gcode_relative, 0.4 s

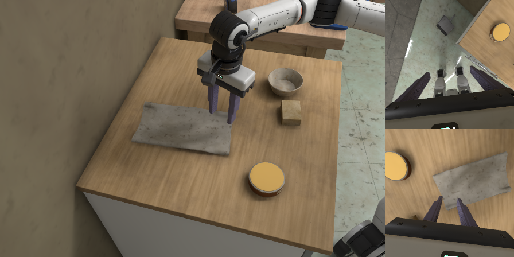R 482 -495 59, 2 -5 -100, 40 -92 5, 46. L 371 -31 179, 0 0 -100, 0 -100 0, 128. Camera 799 13 730, -26 -58 -77, -88 47 -6

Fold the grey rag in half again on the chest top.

T1 G91 G1 X4.7 Y13.7 Z-22.3 A-0.1 B0.0 C14.9 S46.3
